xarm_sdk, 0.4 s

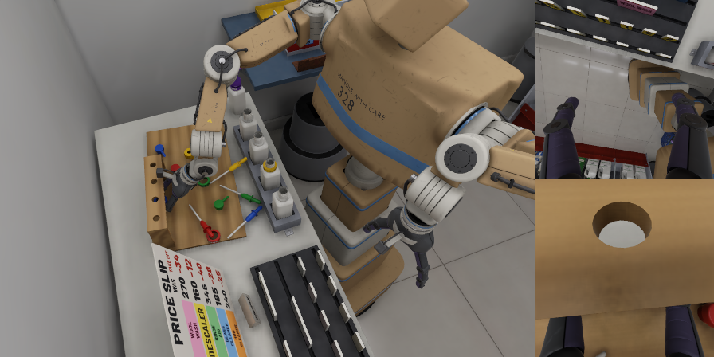R 587 -282 875, 58 -34 -74, -50 -86 0, 35, tips 0 -27 146, 0 25 146. L 283 294 1136, 0 0 -100, 0 -100 0, 126, tips 0 75 146, 0 -74 147. Base. Camera 680 399 1876, -33 -46 -83, -81 59 0
right.set_servo_cartesian([587.4, -282.2, 875.1, -179.8, -42.3, -30.3])
right.set_gripper_position(233)
right.move_thumb(0.0, -26.5, 145.7)
right.move_index(0.0, 24.7, 146.3)
left.set_servo_cartesian([283.3, 294.0, 1135.9, 179.9, 0.0, 0.0])
left.set_gripper_position(850)
left.move_thumb(0.0, 74.6, 146.0)
left.move_index(0.0, -74.0, 146.6)
base.move(0.0, 0.0, 0.0)

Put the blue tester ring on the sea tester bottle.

right.set_servo_cartesian([583.6, -281.9, 887.3, -179.6, -41.9, -30.9])
right.set_gripper_position(130)
right.move_thumb(0.0, -20.3, 144.6)
right.move_index(0.0, 15.4, 144.1)
left.set_servo_cartesian([283.1, 294.1, 1136.0, 179.9, 0.1, 0.0])
